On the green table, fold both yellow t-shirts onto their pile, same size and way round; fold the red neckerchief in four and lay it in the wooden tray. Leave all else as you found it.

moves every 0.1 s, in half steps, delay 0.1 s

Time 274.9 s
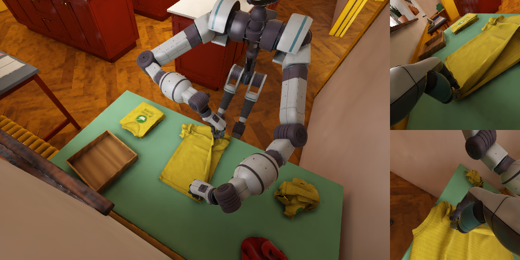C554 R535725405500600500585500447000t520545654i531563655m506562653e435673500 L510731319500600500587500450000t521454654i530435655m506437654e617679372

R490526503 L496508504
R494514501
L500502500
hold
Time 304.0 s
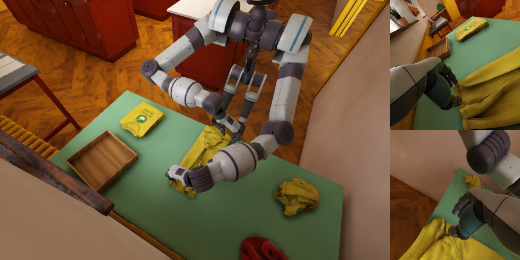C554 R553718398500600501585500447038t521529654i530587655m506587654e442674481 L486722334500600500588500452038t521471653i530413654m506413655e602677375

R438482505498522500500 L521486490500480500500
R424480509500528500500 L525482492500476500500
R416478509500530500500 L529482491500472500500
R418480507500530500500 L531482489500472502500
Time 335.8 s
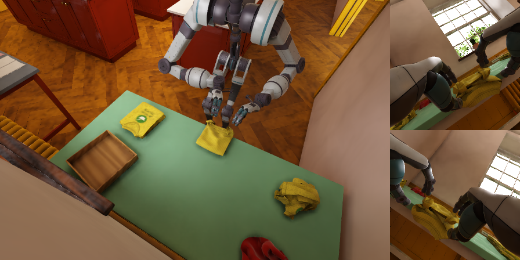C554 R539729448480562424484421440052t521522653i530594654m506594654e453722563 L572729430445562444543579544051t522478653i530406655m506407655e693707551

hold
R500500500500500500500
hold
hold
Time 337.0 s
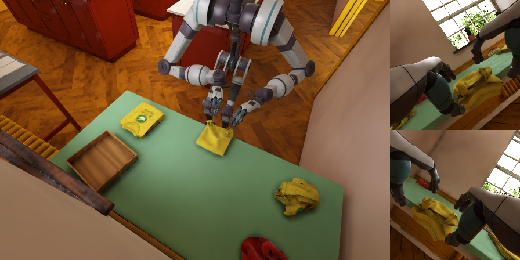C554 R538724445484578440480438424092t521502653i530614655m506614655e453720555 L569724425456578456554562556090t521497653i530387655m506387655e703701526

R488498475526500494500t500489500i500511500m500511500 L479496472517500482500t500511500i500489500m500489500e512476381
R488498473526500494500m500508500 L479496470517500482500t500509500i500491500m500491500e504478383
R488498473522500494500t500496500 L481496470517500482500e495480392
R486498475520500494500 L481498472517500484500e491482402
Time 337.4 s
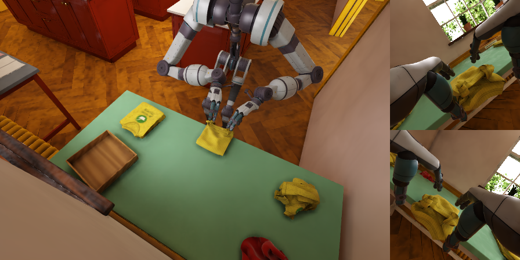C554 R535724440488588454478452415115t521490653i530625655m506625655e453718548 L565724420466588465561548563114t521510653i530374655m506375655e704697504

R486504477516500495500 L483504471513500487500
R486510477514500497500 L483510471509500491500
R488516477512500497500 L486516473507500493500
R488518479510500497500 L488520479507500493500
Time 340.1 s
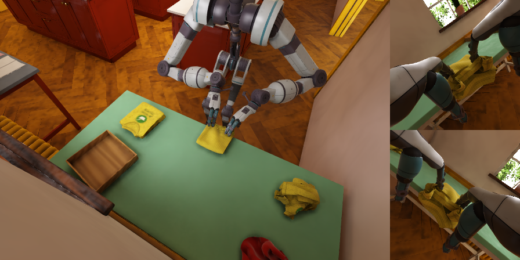C554 R536735443492594467476466409115t521490653i530626655m506626655e454720550 L567734423476594475566534567115t521510653i530374655m506375655e704695499

R510502517 L512500519
R507500511 L507500511
hold
L500500500
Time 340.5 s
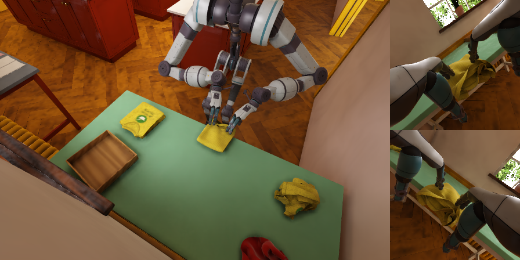C554 R538736446492594467476466409115t521490653i530626655m506626655e455721551 L568734426476594475566534567115t521510653i530374655m506375655e705694501

hold
hold
hold
hold
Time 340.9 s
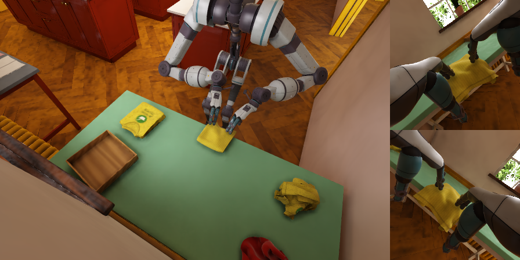C554 R538736445491594467476466409115t521490653i530625655m506626655e455721551 L568734426476594476566534567115t521510653i530374655m506375655e705694501

hold
hold
hold
hold
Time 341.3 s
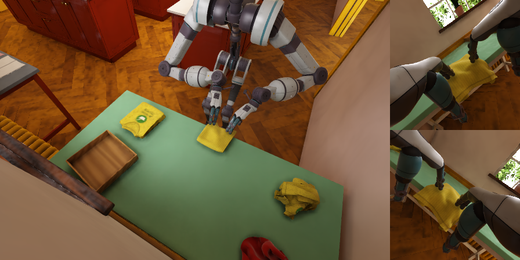C554 R538736445491594467476466409115t521490653i530625655m506626655e455721551 L568734426476594476566534567115t521510653i530374655m506375655e705694501

hold
hold
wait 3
R498502496498500502500 L498502498498500502500
R493504493494500503500 L498504496496500504500
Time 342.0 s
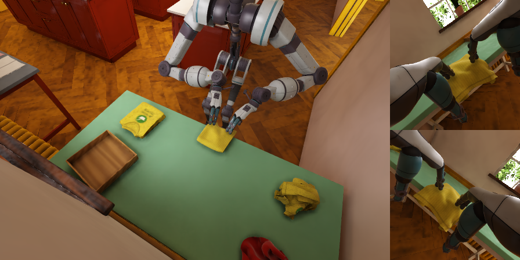C554 R538736445491594467476466409115t521490653i530625655m506626655e455721551 L568734426476594475566535567115t521510653i530374655m506375655e705694501

R491508487492500503500e488494505 L497508492495500507500
R489510485488500503500e487492507 L495508488493500509500
R488512481486500503500 L493510487489502511500
R488514481484500503500 L493512487487502511500
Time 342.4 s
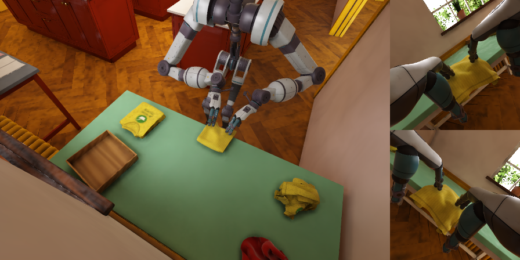C554 R536737442489591460477459412115t521490653i530625655m506626655e454720552 L567736423470591471564542565115t521510653i530374655m506375655e704697506

R488512481480498506500 L495514486485500513500
R488514481478498506500 L493512489485500515500
R490514483476500506500 L493514489483500516500
R495512484476500506500 L493512491483500516500
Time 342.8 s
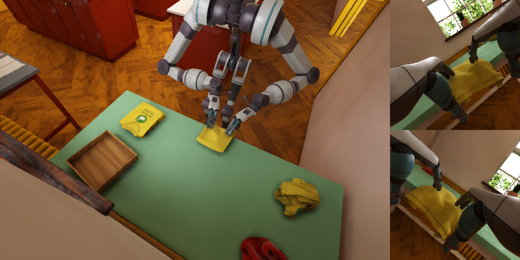C554 R533739437486584448479446419115t521490653i530625655m506626655e453720556 L565738421462584462560554560115t521510653i530374655m506375655e700703515

R497512490478500506500e501504514 L495514492483498516500
R495510490478502506500e501504510 L495510492483498518500
R495508492478502506500 L495512494483498516500
R497510492478502506500 L495510494483498516500
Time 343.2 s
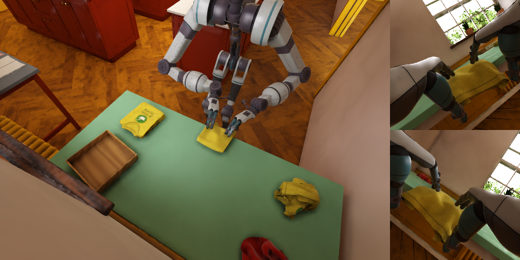C554 R533741435482575436481434428115t521490653i530625655m506626655e454721558 L564740419453575452552567553115t521510653i530374655m506375655e693711528

R499508494478500506500 L496510496483498516500
R500508496478500506500 L496510496485498515500
R502504498480500504500 L496506498487500513500
R502504498486502503500 L498504498491500511500
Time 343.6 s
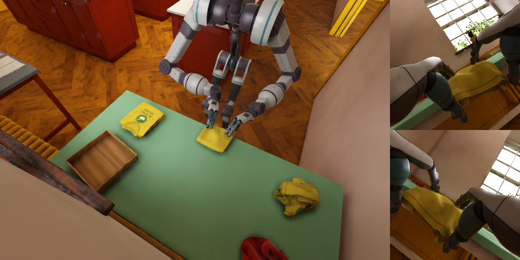C554 R532742434480564426484423438115t521490653i530625655m506626655e455723561 L563741418447564445545577546115t521510653i530374655m506375655e685717538

hold
R500502500498500500500 L500502500498498502500
L498500500
hold
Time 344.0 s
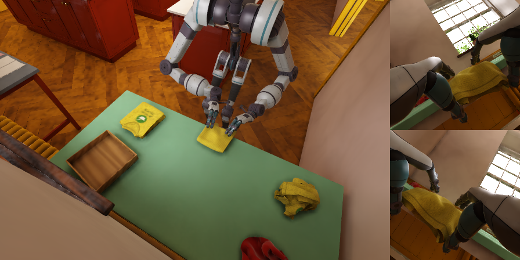C554 R533742433479562424484421441115t521490653i530625655m506626655e456723561 L562741418446561443542579545115t521510653i530374655m506375655e682719541

hold
hold
R502506504496500502500t500498500i500503500m500503500 L502504500498500502500t500504499i500496499m500495500
R505512508492502503500t500496499i500504499m500505500e504502502 L502506500494500505500
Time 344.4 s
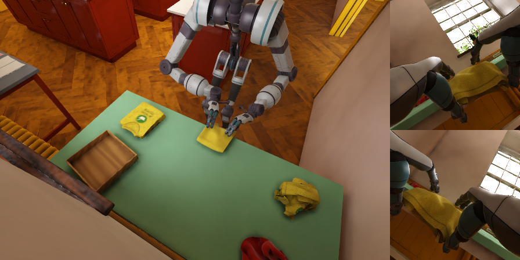C554 R533742433479561424484421441117t521489653i530626654m506626655e456723561 L562741418445561443542579544117t521511653i530373655m506374655e682719541

R505520512488502503500 L502510500491500509500
R505520510484500503500 L502512500487500511500
R505522506480500506500 L502514498485500513500
R500518500480500506500 L500512496485500513500
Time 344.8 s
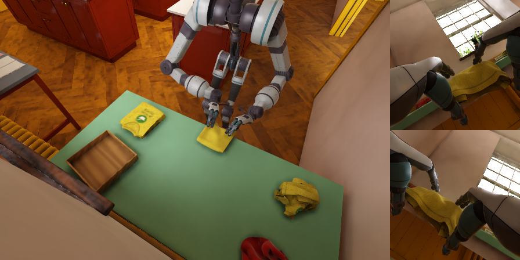C554 R534746435477552418486415450119t521486652i530627654m506630655e458725563 L563743417441552438536585538119t521514652i530372654m506370655e675722546

R495516494480500506500 L497510494485500513500
R493514491480500506500 L495508492485500515500
R493508487480500506500 L495504490485500515500
R493504485480500506500 L495502488487500513500
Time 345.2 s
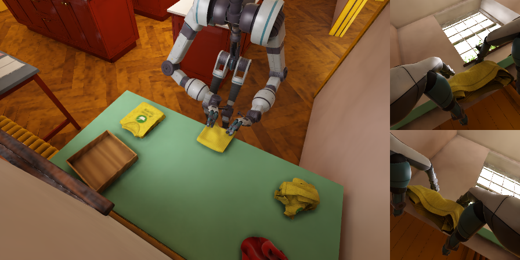C554 R533748434475539412489408462119t521486652i530627654m506630655e460726561 L562744416437539433527592528119t521514652i530372654m506370655e667727548

R493502485484500503500 L495502488489500511500
R493502489488500503500 L495500490491500509500
hold
hold
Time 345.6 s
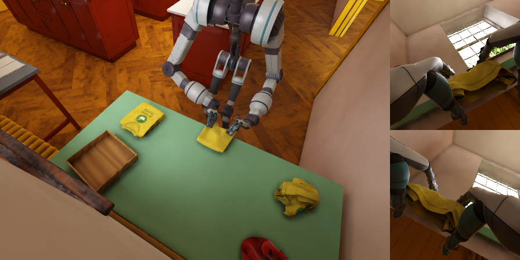C554 R531747431474531408492405470119t521486652i530627654m506630655e461726559 L561743414435531431521595522119t521514652i530372654m506370655e662729548

hold
hold
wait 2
R500498502498500500500t500502501i500499500m500498500 L502500502t500497501i500501500m500502499
R502494504496500500500t500505501i500496500m500495499 L502498504498500502500t500493501i500505500m500505499
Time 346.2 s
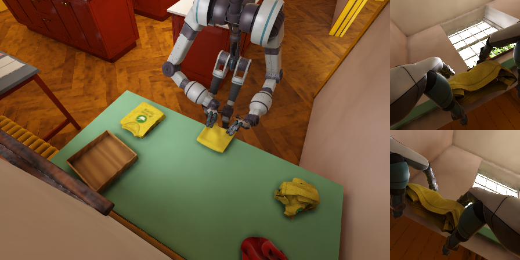C554 R531747431474531408492405470119t521486652i530627654m506630655e461726559 L561743414435531431522595522119t521514652i530372654m506370655e662729548

R503490506496500500500t500508502i500493500m500491500e495498494 L503494506496500504500t500490501i500508500m500508499e491502509
R502490504496500502500t500510501i500494499m500490500 L502492504496500504500t500489500i500507499m500510500e491504507
R500488502496500502500t501512500m500489500 L502492504496500502500t500490500m500511500e495502507
R500490504496500500500i500495499m500489500 L502492504496500502500t500490500i500505499m500511501e496500504
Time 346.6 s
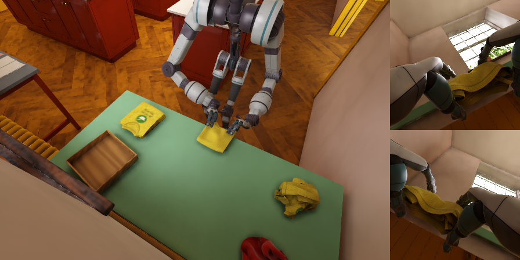C554 R532746432474528408493404473104t521495653i530617655m506620654e460725558 L561742415434528430519596520100t521502653i530384655m506380654e661730549

R500488504494500501500i500493500m500489500 L502492504496500504500t500489500i500507499m500511500e496500504
R502490504t500502498i500490499m500489500 L504490504496500504500t500488500i500509500m500511500e496500502
R502490502496500502500t499505500i500489500m500489500 L502492502t500488500i500510500m500511500e496502504
R502488502494500503500t499508500i500489500m500489500 L502490502496500502500t500489500i500511500m500511500e496502504
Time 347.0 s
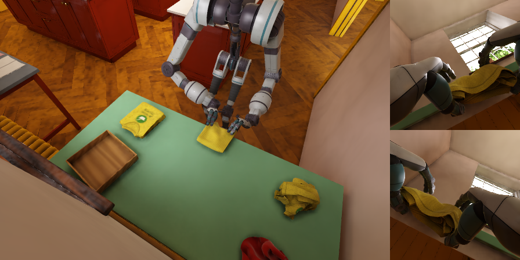C554 R532743433474525407493403476084t522503653i530608654m506606654e460725558 L562740416433525430517597518075t521489653i530392654m506394654e660729550

R500490504t500511500i500494500m500495500 L502492502496500504500t500497500i500511500m500505500e494502503
R500488504496500500500t500511500i500495500m500495500 L502492504496500504500t500498500i500505500m500505500e496500502
R500490504496500500500t500505500i500499500m500499500 L502494504t500498500i500504500m500503500e496500502
R502492504t500505500i500494500m500496500 L502494504498500502500m500503500e498500504
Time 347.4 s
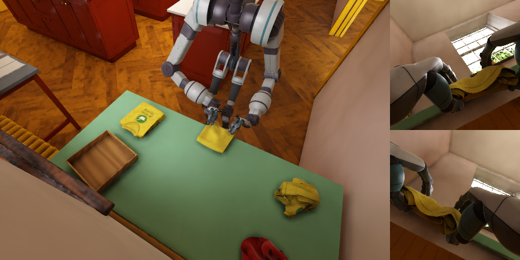C554 R532741433474522406494403479063t521515653i530599655m506598654e459725558 L562739416433522429515598516059t521483653i530403654m506402654e660730551

R502494504t501512499i500489499m500493499 L504494504t500497500i500504500m500501500e500500502
R502494504t500502500i500498500m500498500 L502496504t500500501i500501500m500501500e502498502
R503496506i500500501 L502496504t500498500i500501500m500501500e502498504
R503494506t500504500i500497500m500498500 L502496504t500499500i500499500e502498504
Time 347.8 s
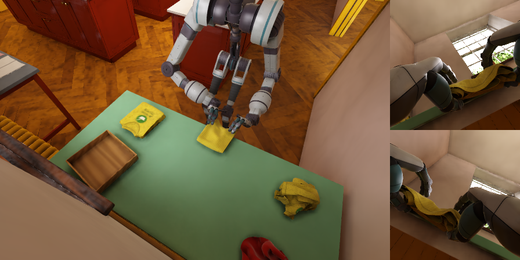C554 R532740434474521406494402480051t522521653i530593654m506593654e459725558 L563738417433521429514598515055t521480654i530406654m506404654e660729551

R503496506t500501500i500502500m500501500 L503498506e504498504
R503494506t500501500 L503496506e504496504
R503496506 L502496504500502498500e505496506
R503496506502500500500 L504498504502500498500e507496505
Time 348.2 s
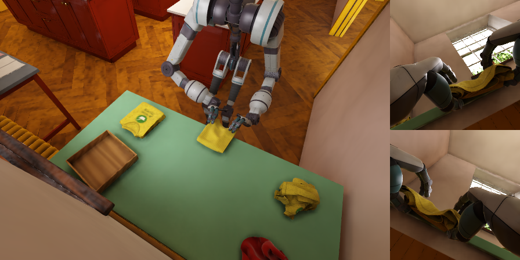C554 R533738435474521406494402480053t522521653i530595655m506595654e459725559 L563737418433521429514598515054t522479653i530405654m506405654e661729552

R505498506504500500500 L505500506504500498500e508496505
R505496508 L503498508
R503496508502500500500 L503498506502500498500
R503496508502500498500 L503500506502500498500
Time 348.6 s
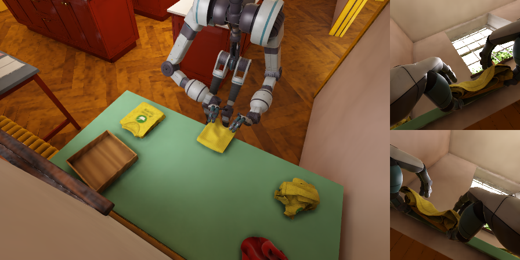C554 R534738437474523406494403478054t521521653i530596655m506595654e459725560 L564737419433523430516597517054t522479653i530405654m506405654e662728554

R502498504502500498500
hold
hold
hold
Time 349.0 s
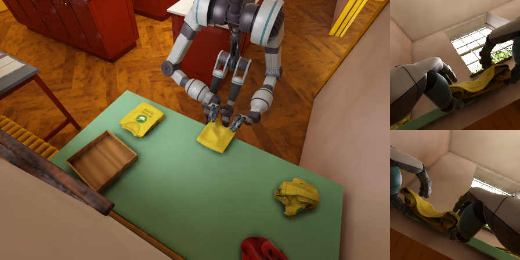C554 R534738437474524407493403477054t521521653i530596655m506595654e459725561 L564737419433524430517597518054t522479653i530405654m506405654e663727554

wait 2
Rt500503500i500496500m500497500 Lt500496500i500503500m500503500
R500500502t500505500i500495500m500495500 L502502502t500495500i500505500m500505500
R502502502i500495500 Lt500495500
Rt500504500i500495500m500495500 L502502502t500496500i500505500m500505500
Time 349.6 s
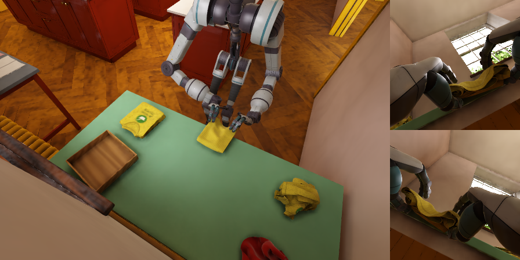C554 R534738438474524407493403477046t522525653i530591655m506591654e459725561 L565737420433524430517597518046t522475653i530409654m506409654e663727554

R502502502t500503500i500495500m500495500 L500502502t500496500i500504500m500505500
R500502502t500503500i500495500 Lt500496500i500504500m500505500
Rt500503500i500495500m500495500 L500502504t500495500i500504500m500505500
R500502502t500504500i500495500m500496500 Lt500495500i500504500m500505500
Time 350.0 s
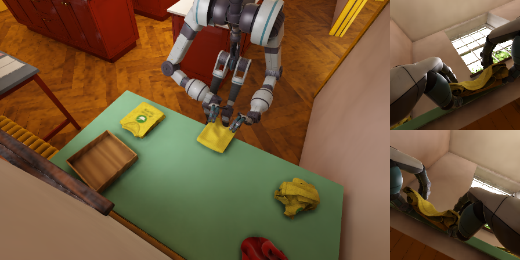C554 R534738438474524407493403477037t522528653i530585655m506586654e459725561 L565737420433524430517597518036t522471654i530414654m506415654e663727554

Rt500504500i500495500m500496500 L502502502t499495500i500504500m500505500
R500502502t500504500i500495500m500495500 L502502502t499495500i500504500m500505500
R500502502t500504500i500495500 Lt500495500i500504500m500505500
Rt500504500i500495500m500495500 L502502502t500495500i500505500m500505500
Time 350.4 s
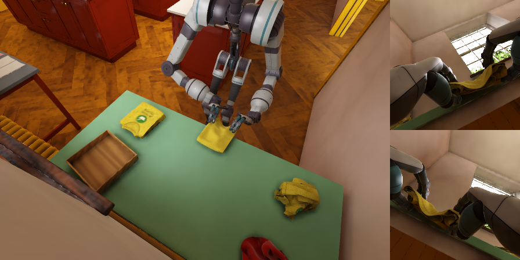C554 R535738438474524407493403477027t522532653i530579655m506580654e459726561 L565738420433524430517597518025t521465654i529419654m506421654e663727555

Rt500504500i500494500m500495500 Lt500494500i500505500m500505500
Rt499505500i500494500m500495500 L500502502t500494500i500505500m500505500
Rt499505500i500494500m500495500 Lt500494500i500505500m500505500
Rt500505500i500494500m500495500 Lt500494500i500505500m500506500
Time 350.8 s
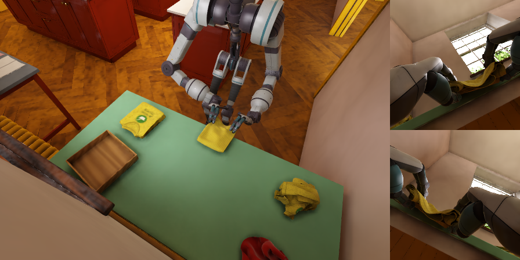C554 R535739438474524407493403477016t521537653i530573655m506574654e459726561 L565738421433524430517597518014t522460654i529424655m506426655e663727555

Rt500505500i500493500m500495500 Lt500493500i500506500m500506500
Rt500505500i500493499m500495500 Lt499492499i500506499m500506499
Rt500506500i500492499m500495500 Lt499496499i500508499m500507499
Rt500506500i500492499m500495500 Li500506499m500507499
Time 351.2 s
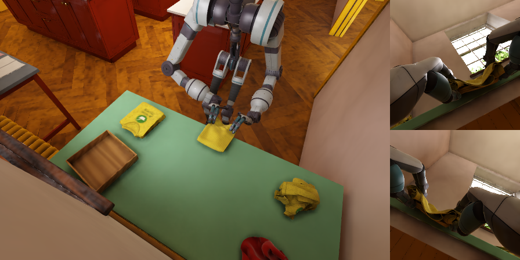C554 R535739438474524407493403477006t521541654i530567655m506568655e459726561 L565738421433524430517597518008t522457655i530427655m506431656e663727555

Rt500507500m500495500 Li500503499m500507499
Rt500503499i500497499m500494500 Lt500491497i500505498m500503498
Rt501508498i500495498m500499499 Lt501483495i500510497m501505497
Rt502516496i499491497m500497498 Lt501477493i500514495m501507496
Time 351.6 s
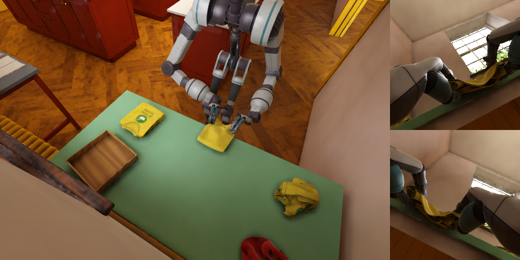C554 R535739438474524406493403477004t521539655i530563655m506564655e459726561 L565738421433524430517597518006t522458654i530429655m506432656e663727555

Rt502524493i499488495m500496497 Lt502476492i499516495m501508496
Rt503528491i499485494m500493497
hold
Rm501494497 Li500515494
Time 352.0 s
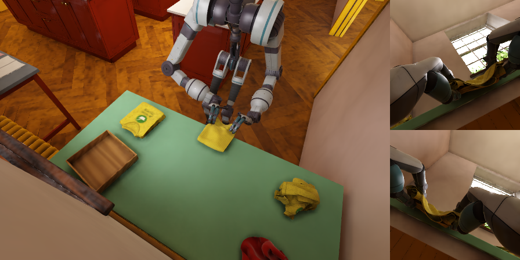C554 R535739438474524406493403477001t521543654i532564656m505563654e459726561 L565738421433524430517597517005t522457654i529430656m506433655e663727555

Lm500508496
hold
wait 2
R500486500506500497500 L500486498506500497500
R500468498510500495500 L500470496509500493500
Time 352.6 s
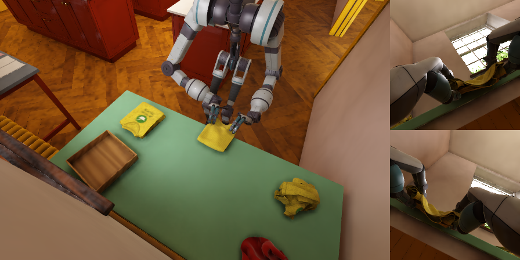C554 R535738438474525407493403476001t521543654i532564656m506563654e459726562 L565737421433525430517597519005t522457654i530430655m505433655e663727555

R495446494515500493500 L497448494515500491500
R495434490521500490500e480486500 L495438492519500488500
R491426487523500488500 L493428489523500488500
R490428483523498486500 L491430485523500486500
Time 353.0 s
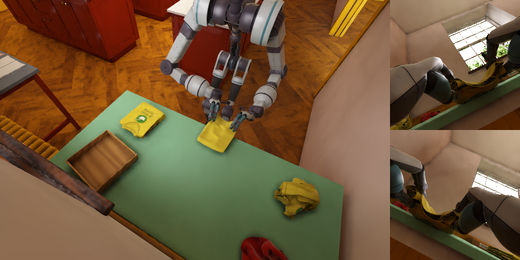C554 R534726437476539411486408463001t521543654i532564655m506563654e456723562 L564726419435539434524592531005t522457654i530430655m505433655e673722551

R486432481523500486500e487490485 L490432479523500486500
R486430477523500488500e487488471 L488430475523500486500
R483430471525500488500e489486463 L485430471525498486500
R481432468525500486500e490484457 L481432468525498486500
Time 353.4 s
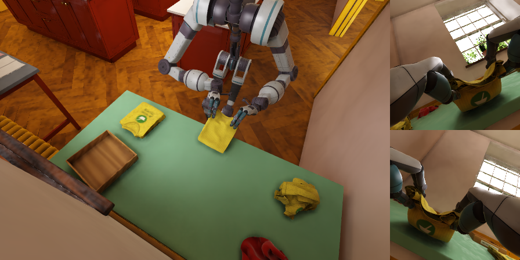C554 R531714432481555419478417449000t521543654i532564655m506563654e453721557 L562714414440555442533583545005t522457654i530430655m505434655e686717535

R479432468523500486500e489480449 L481432466523500486500
R479436468523500486500e489478443 L481434466523500486500
R479434466523500486500e490476437 L479434466523500486500
R479434464523500486500e492472434 L477434466523500488500
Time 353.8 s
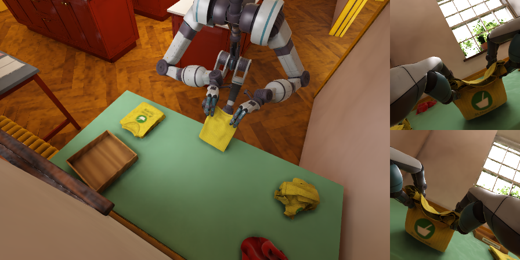C554 R527701426487569429470429436000t521543654i532564655m506563654e451717546 L558701408446569453540571558005t522457654i530431655m505434655e693710508

R475434464523500488500e492468432 L477434462523500488500
R471434462523500488500e492464430 L473434462523500486500
R469436465525500488500e490462433 L473436464523500486500
R469440469523500488500e490460437 L471438468523500486500
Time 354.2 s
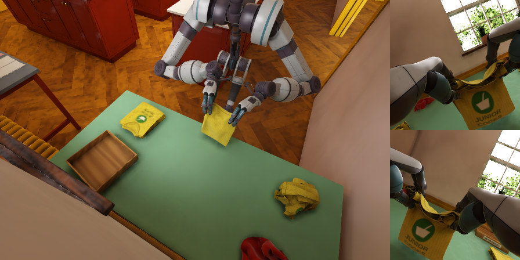C554 R522689419493581441465443426000t520543654i532563655m506563654e450710533 L553689401453581464546557568004t522457654i530431655m505434654e692699479

R470444479521500488500 L472444476521500488500
R469450489519500490500 L471448485517500488500
R462450499515500491500 L465452495515502491500
R455454508511502493500 L454456504513502493500
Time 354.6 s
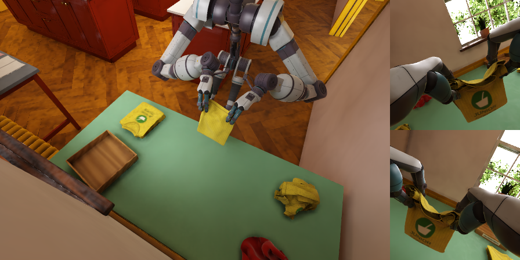C554 R516679416500588452461456419000t520543654i532563655m506563654e448703524 L548679398459588475550544575004t522457654i530431655m505434654e685691459

R441460517511502493500e464470503 L441460515511502493500
R438466522511502493500e459470512 L436464522511502493500
R442472521510502495500 L442470521510502495500
R458480520508500497500 L457480518508500497500
